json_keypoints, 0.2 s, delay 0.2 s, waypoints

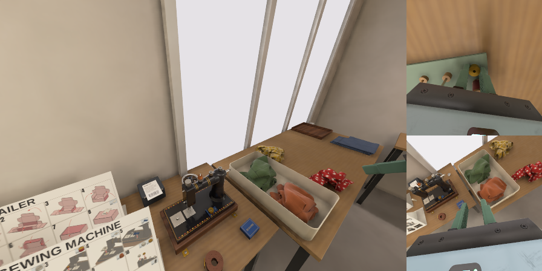R 376 -409 1249, 66 17 -73, 24 -97 -1, 30. L -3 831 824, 0 0 -100, 97 22 0, 24. Base. Camera 116 2 1464, 89 2 -45, 2 -100 0
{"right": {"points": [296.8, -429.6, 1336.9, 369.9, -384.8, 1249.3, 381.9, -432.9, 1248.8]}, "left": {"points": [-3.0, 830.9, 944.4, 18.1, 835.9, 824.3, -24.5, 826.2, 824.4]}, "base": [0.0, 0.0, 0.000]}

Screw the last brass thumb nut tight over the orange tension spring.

{"right": {"points": [296.9, -430.4, 1336.9, 369.6, -385.0, 1249.4, 381.8, -433.1, 1248.6]}, "left": {"points": [11.3, 834.5, 1000.9, 28.4, 838.5, 881.0, -4.5, 830.8, 880.8]}, "base": [0.1, -0.4, 0.000]}
